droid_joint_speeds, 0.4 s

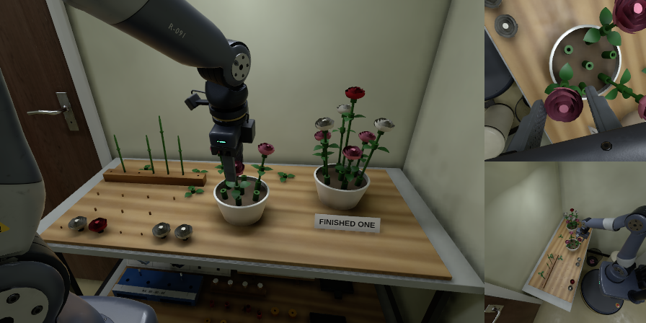R joints 39 19 102 8 49 61, 387 -231 195, 20 -2 -98, 95 -26 20, 49. Torso joints 523. Base. Camera -108 -255 477, 88 1 -48, -1 -100 -4

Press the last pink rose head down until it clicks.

[0.02, -0.11, -0.04, -0.01, 0.15, 0.01, 0.55, 0.000, 0.000, 0.000, 0.000]
